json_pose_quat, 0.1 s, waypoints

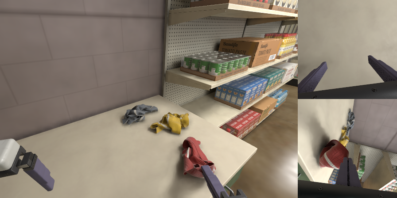R 458 -177 952, 99 6 -16, 15 10 98, 2. L 361 308 1012, 25 7 -97, 27 -96 0, 128. Base. Head 0 27. Camera 162 0 1354, 89 0 -45, 0 -100 0
{"right": {"position": [0.458, -0.177, 0.952], "rotation": [0.465, 0.495, 0.579, 0.451], "gripper": 0.002}, "left": {"position": [0.361, 0.308, 1.012], "rotation": [0.019, -0.982, -0.134, -0.128], "gripper": 0.128}, "base": [0.000, 0.000, 0.000], "head": [0.000, 0.470]}

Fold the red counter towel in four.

{"right": {"position": [0.470, -0.173, 0.982], "rotation": [0.460, 0.494, 0.591, 0.441], "gripper": 0.004}}
